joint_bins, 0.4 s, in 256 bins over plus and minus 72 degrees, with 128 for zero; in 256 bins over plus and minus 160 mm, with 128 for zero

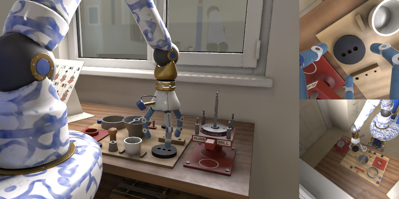R joints 1 33 -21 120 22 31 -70, 431 -128 64, -1 0 -100, 85 53 0, 90, tips 0 -53 147, 46 26 147, -46 27 147. Torso joints 530. Camera -244 -387 352, 89 41 -23, 42 -91 0

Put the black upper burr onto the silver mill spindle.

131 133 132 128 131 122 126 162 128 128 128 128 128 128 128 128 128 128
